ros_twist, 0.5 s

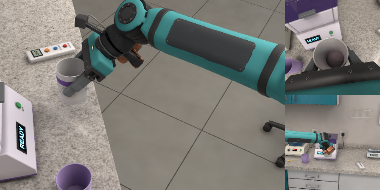R 611 482 144, 6 71 -70, 100 -8 0, 70. Camera -53 525 719, 69 -24 -68, -26 -96 7

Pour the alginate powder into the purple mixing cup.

twist: {linear: {x: -0.099, y: 0.022, z: 0.020}, angular: {x: -0.18, y: -0.16, z: 0.65}}
gripper: {position: 0.060}
